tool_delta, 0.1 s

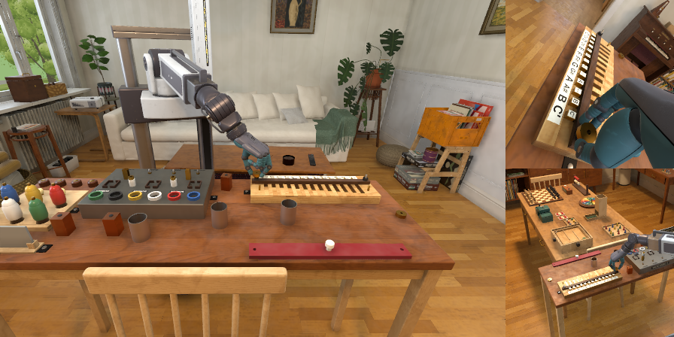R 18 357 710, -1 100 1, 98 1 -20, 20, tips 15 30 122, 24 64 123, 6 67 123, -8 30 75, -17 31 66. Base. Camera 426, 1 44 90, 100 -2 0

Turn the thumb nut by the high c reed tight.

R500502500499500553484t502519492i497489497m500488496r500499497l501499496 B500500500
